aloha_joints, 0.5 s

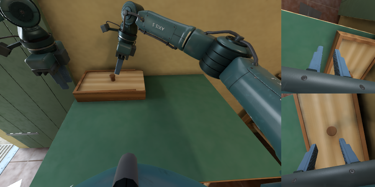R joints 96 5 -79 54 -79 86 -37, 565 50 125, 0 36 -93, 100 -4 -2, 50. L joints 134 45 -123 105 115 -80 139, 452 220 142, 9 -1 -100, 100 -1 9, 25. Torso joints 245. Base. Head -5 42. Camera 112 -8 379, 74 -7 -67, -9 -100 0
[2.340, 0.785, -2.155, 1.828, 2.010, -1.391, 2.425, 0.22, 1.669, 0.079, -1.377, 0.934, -1.375, 1.507, -0.646, 0.45, 0.245, 0.000, 0.000, 0.000, -0.092, 0.739]

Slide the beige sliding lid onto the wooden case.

[2.339, 0.785, -2.156, 1.828, 2.009, -1.391, 2.426, 0.22, 1.724, 0.450, -1.402, 1.465, -1.329, 1.608, -0.472, 0.45, 0.246, 0.000, 0.000, 0.000, -0.092, 0.739]
